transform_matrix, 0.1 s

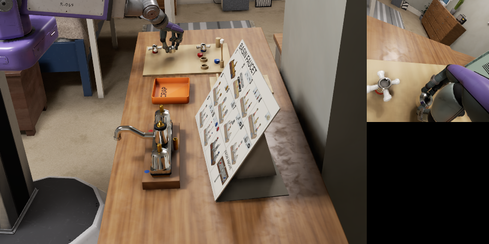R 554 323 48, 0 0 -100, 63 77 0, 26, tips 15 25 122, 24 65 123, 7 67 123, -8 28 69, -16 30 60. Camera 832 -1480 824, -11 84 -53, 99 11 -4
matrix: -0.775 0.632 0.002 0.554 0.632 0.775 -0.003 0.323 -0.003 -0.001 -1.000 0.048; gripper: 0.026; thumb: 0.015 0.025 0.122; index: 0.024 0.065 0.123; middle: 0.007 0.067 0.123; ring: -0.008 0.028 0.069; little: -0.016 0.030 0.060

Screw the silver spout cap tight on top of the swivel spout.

matrix: -0.775 0.632 0.002 0.554 0.632 0.775 -0.002 0.323 -0.003 -0.001 -1.000 0.052; gripper: 0.011; thumb: 0.017 0.043 0.117; index: 0.022 0.055 0.121; middle: 0.006 0.059 0.120; ring: -0.008 0.028 0.065; little: -0.016 0.031 0.058
